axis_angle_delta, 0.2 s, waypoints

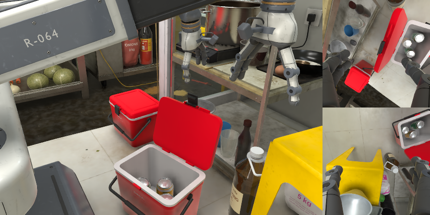R 604 -306 645, 0 0 -100, 0 100 0, 126, tips 0 -75 146, 12 74 147, -12 74 147. L 702 53 551, 23 10 -97, -84 -48 -25, 98, tips 0 58 146, 12 -57 147, -12 -57 147. Camera 150 -656 864, 45 76 -46, 86 -51 0

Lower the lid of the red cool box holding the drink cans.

left position: 1.1 -3.1 -1.2; rotation: 0.17 -0.16 -0.97 8.7; gripper: 9.9; thumb: 0.0 0.0 0.0; index: 0.0 0.0 0.0; middle: 0.0 0.0 0.0
